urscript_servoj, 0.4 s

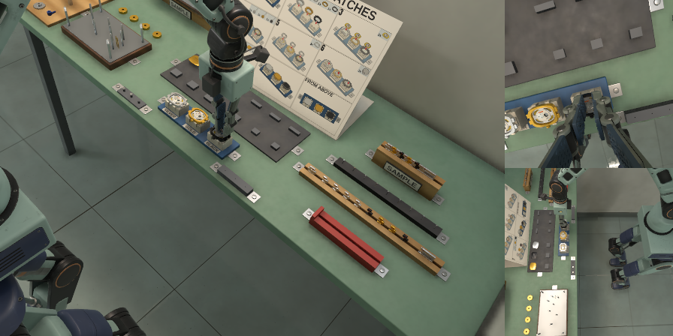R joints 6 36 -4 106 6 35 -14, 523 -76 886, 6 1 -100, 1 -100 -1, 13. Torso joints 371. Base. Camera -3 -536 1616, 51 36 -78, 67 -73 11
servoj([0.1053, 0.6212, -0.0715, 1.8495, 0.1016, 0.6157, -0.2521])
rq_move(232)
set_torso([0.371])
set_base([0.000, 0.000, 0.0000])

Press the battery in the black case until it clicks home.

servoj([0.2112, 0.5224, 0.0362, 2.0822, 0.1777, 0.2463, -0.3573])
rq_move(255)
